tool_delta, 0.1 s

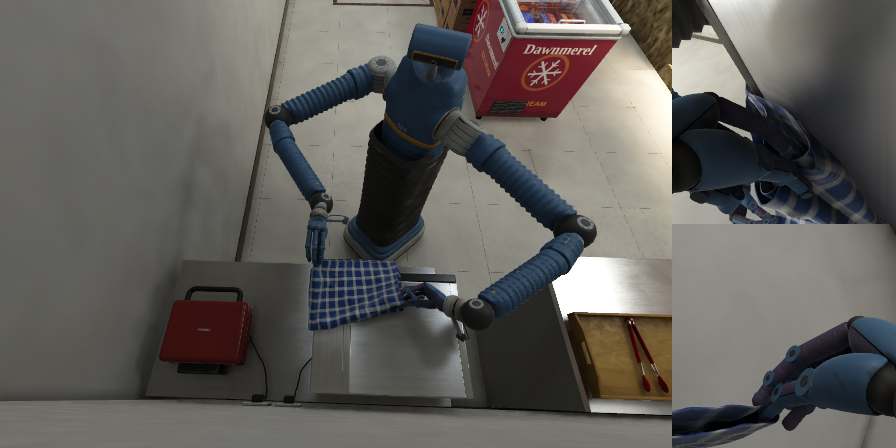R -62 972 396, -9 31 -95, -3 -95 -31, 0, tips 13 39 143, 24 42 142, 6 48 143, -11 41 138. L 202 1025 262, -93 34 -11, -4 -42 -90, 0, tips 15 -38 144, 23 -51 142, 1 -43 141, -10 -35 58. Camera 2267, 0 88 48, 100 0 0

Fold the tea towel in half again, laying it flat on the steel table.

R496478507t505533493i493484491m499487494r500500500 L500500500t502470493i497514494m504512492r500500500
